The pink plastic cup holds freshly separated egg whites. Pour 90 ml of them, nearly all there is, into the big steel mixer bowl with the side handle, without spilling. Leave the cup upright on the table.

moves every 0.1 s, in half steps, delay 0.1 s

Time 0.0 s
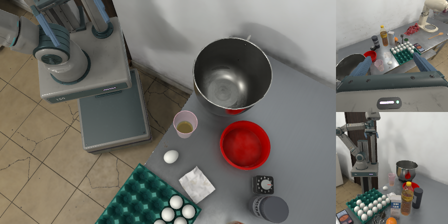C573 R454633337545544422414499450110e341627368

hold
R500502500
R502510498504504499500
R504524499512508501500
R507540497520514500500
R507556497529522500500e529478527
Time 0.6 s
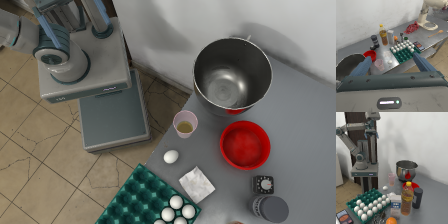C573 R454636337543546422412501452110e342626369

R507572497537530498500e539474535
R506584501544540497500e551468538
R503596503550548497500e562466534
R499606506556558498500e573464533
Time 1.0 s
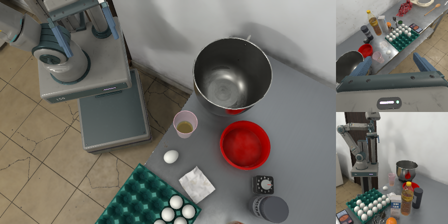C573 R455650337528564429405511473110e350621375

R495612511558570496500e582464528
R494614517560582497500e592464520
R495612523562594497500e600466512
R496606528562604499500e606470501
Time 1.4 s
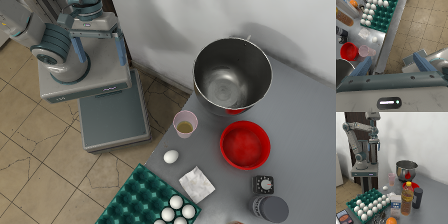C573 R455673339501588453405515526110e366613381

R503598533561612501500e609476489
R513588534560620505500e610482473
R524576530559628509500e608488458
R536564520561632513500e602496445
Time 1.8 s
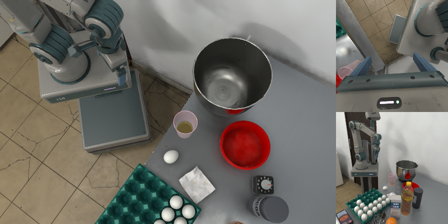C573 R455693345482598503453488588110e389608379

R545552508560632517500
R556544490561632522500
R562536469562630526500
R563530446562624526500e558522404
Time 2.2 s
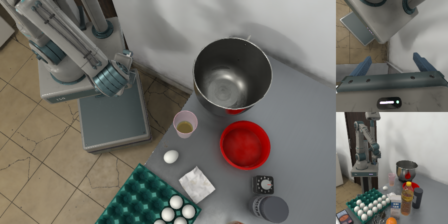C573 R464705347499584555543451576110e408609365

R557528427562618526500e541528400
R548526412562612524500e526532401
R537528400563604522500e516536407
R526528393560596517500e507536413
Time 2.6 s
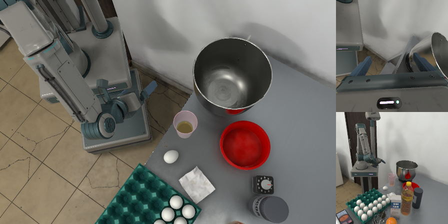C573 R475712333541558570586449492110e418614345

R512530392556586515500e499536420
R500528398551574511500e493534429
R492528406545564508500e489532440
R490526418538554506500e486526452
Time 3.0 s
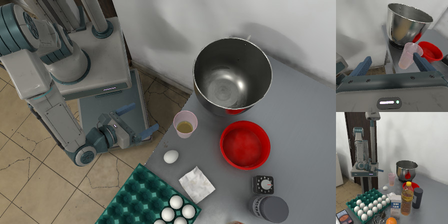C573 R478718311575539554565476427110e418622328

R486522435530542505500
R488516452522530503500
R492510472512520501500
R497504487
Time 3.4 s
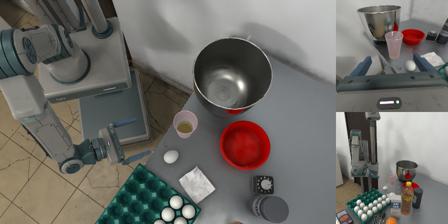C573 R476723297588532536539498408110e416626320

R498502498500502500500
R500500500500500500500
hold
hold
R505502503
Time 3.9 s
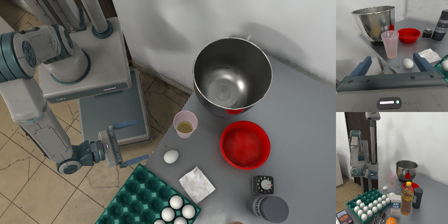C573 R476723296589531533535500406110e416627319

R513504505
R526510512
R541516517
R556522523
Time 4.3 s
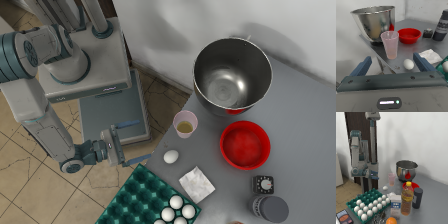C573 R478724297589531533535500406110e417627319

R566524527
R569524530
R569526530
R570526528
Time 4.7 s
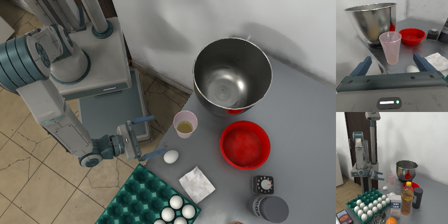C573 R491729302589531533535500406110e423630317

R570526528
R566524527
R560522526
R553518522
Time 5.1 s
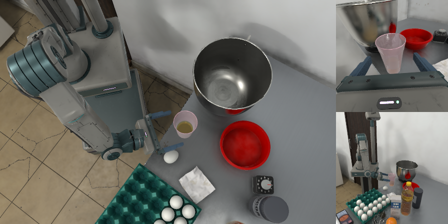C573 R505734308589531533535500406110e431634316

R545516518
R534512514
R524510511
R513506505
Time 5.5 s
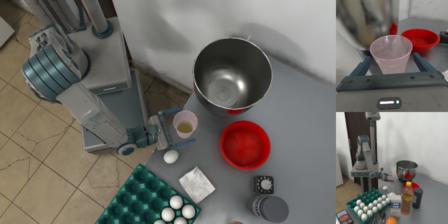C573 R515738312589531533535500406110e436637316

hold
hold
R498498500500500500460
hold
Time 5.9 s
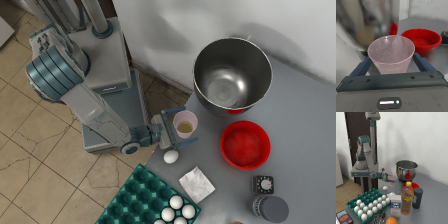C573 R517739313589531533535500406110e437638316

hold
hold
R500500502500500500497
R500494502
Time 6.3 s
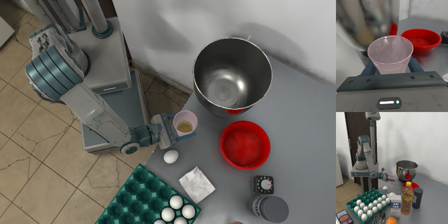C573 R517739313589531533535500406071e437638316

R500482502e499488514
R500460500e490472526
R500438500498500500500e479458538
R498416500490500498500
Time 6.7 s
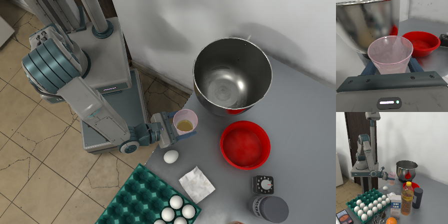C573 R517733313589531533535500406071e436635318

R498398500480500496500
R504388501473500494500
R512388503468500495500
R525392506464500494500
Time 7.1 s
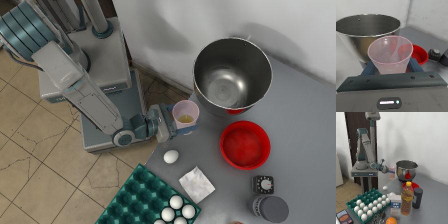C573 R517713313590533528534485407071e428623332

R539398509461500491500
R554412514459500491500
R568428517459500493500
R581446522461500493500
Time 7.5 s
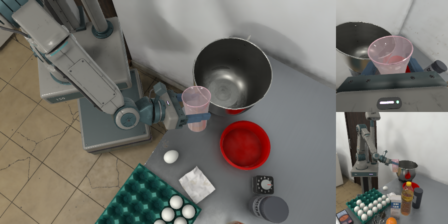C573 R526693315592535519533458415071e421615347

R589460524461502493500
R593478525461502491500
R595490525459500491500
R589498524462500494500
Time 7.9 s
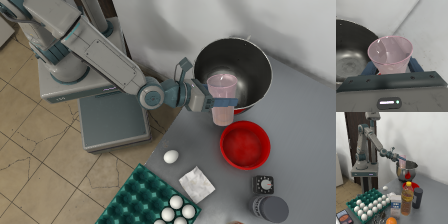C573 R545686320594534508530434431071e425614351

R577502521468502495500
R556502516479502495500
R537502510484500497500
R520502504
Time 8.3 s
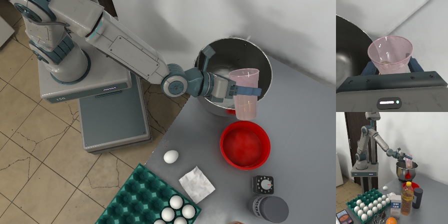C573 R559686324595531502527421445071e434618351

hold
hold
hold
hold
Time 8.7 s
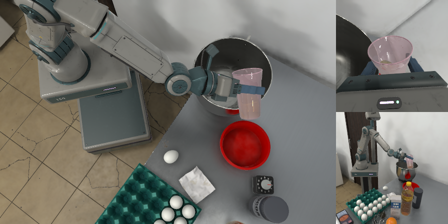C573 R561686324595531501527420447071e436618351

R500500500494500499500
R500500500490498500500
R502502502480494500500
R502504502471490500500
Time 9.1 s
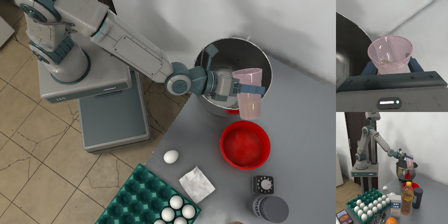C573 R561687324595531500527418450071e436618351

R503506505467490501500
R503506505467490501500
R501504506471490500500
R499504504476492499500
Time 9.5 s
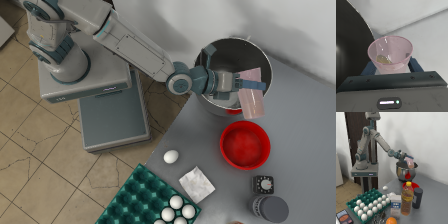C573 R562688325595531500530408473071e437619352

R501504504480494500500
R501504504480494500500
R501502506480494500500
R501502506480494500500
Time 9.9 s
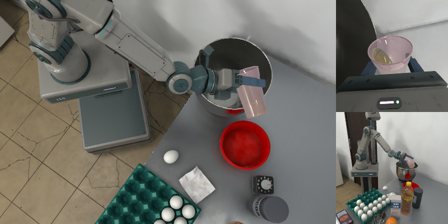C573 R562689326595531501530405489071e439619354

R501500506479494502500
R501500506479494502500
R501498506480492500500
R498500508478492499500
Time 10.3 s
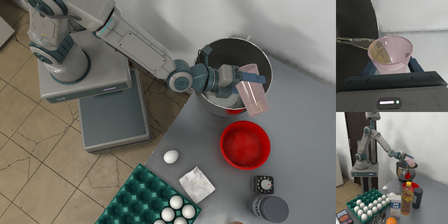C573 R562689328595531500531405505071e439619355

R500502508473492500500
R499500512471490500500
R499498512467490499500
R497498514465490500500
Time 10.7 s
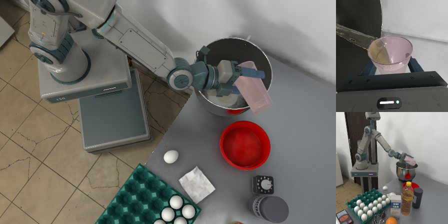C573 R562689330595531501530408524071e440619357

R497498516465490500500
R497496514467488501500
R497496514467488501500
R497496512469490499500
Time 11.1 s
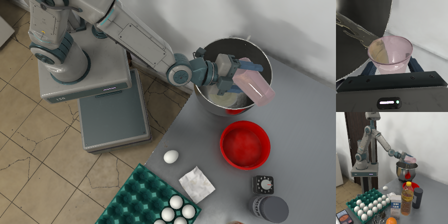C573 R562689332595531501527415546071e439618360

R497498512478494499500
R499498506485496501500
hold
R500500500498500500500
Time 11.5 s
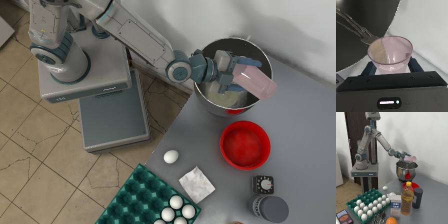C573 R562688334595531501524425561071e439618362

hold
hold
hold
hold
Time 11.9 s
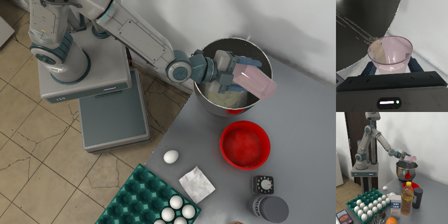C573 R562688334595531500524425562071e439618362

hold
hold
hold
hold
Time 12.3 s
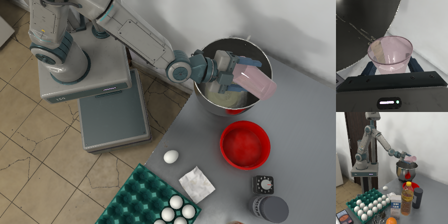C573 R562688334595531500524425562071e439618362

hold
hold
hold
hold
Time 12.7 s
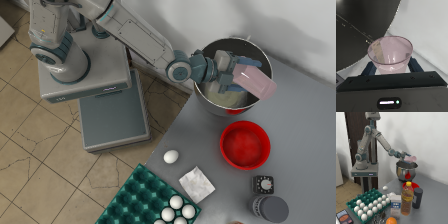C573 R562688334595531500524425562071e439618362

hold
hold
hold
R498500500504500501500
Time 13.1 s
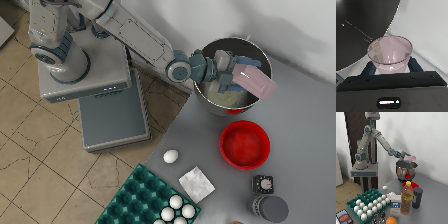C573 R562688334595531500524425562071e439618362

R499500496510502500500
R502500492518506500500
R503502488527508500500
R503502486533510499500
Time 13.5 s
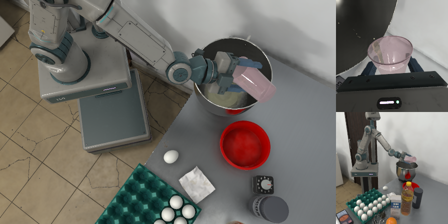C573 R562689333595531501526420554071e439618361

R502502484537512500500
R502502484537512500500
R500500484537512500500
R499500485539512500500
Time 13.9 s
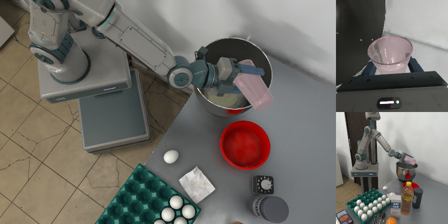C573 R562689330595531501530409529071e440618358

R499498487539512500500
R499498487537512498500
R499498487537512498500
R498496489539512500500
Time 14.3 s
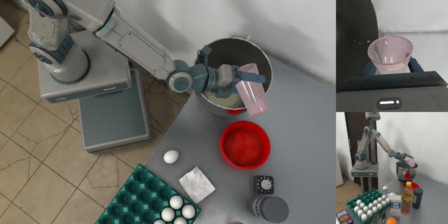C573 R562689327595531501531405501071e439619355

R496492489539512500500
R496492491537512500500
R497492493537512500500
R497492493537512500500
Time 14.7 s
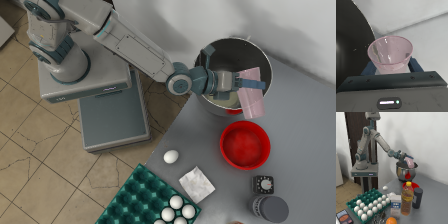C573 R562688325595531501530409472071e438619353

R491492494539512500500
R470494489538510502500
R446494484538506504500
R421494476538502504500
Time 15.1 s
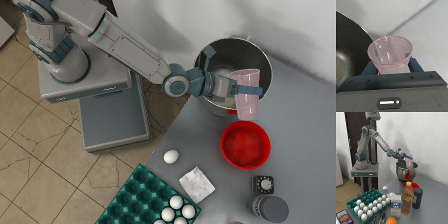C573 R558687323595532502528420446071e435618351

R408500473539500507500
R405508475539500507500
R407516475539500507500
R411530476539498507500
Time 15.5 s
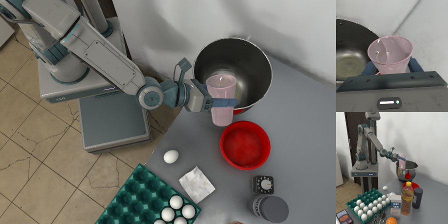C573 R539687318593534510530440426071e424614350

R415544477539498507500
R427562480541498507500
R438578484541498509500
R454594488539498509500
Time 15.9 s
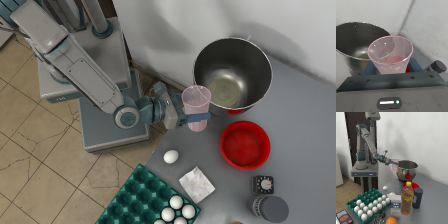C573 R523697314592534521533465412071e421614346

R467604493538500506500e541544425
R482612496536500506500
R492612498531498507500
R498602500521500505500
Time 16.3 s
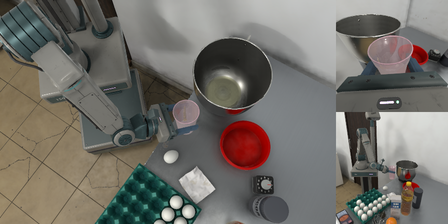C573 R517718313590532530535491407071e428623331

R498586500514500503500
R500566502508500502500
R500548500
R500532500
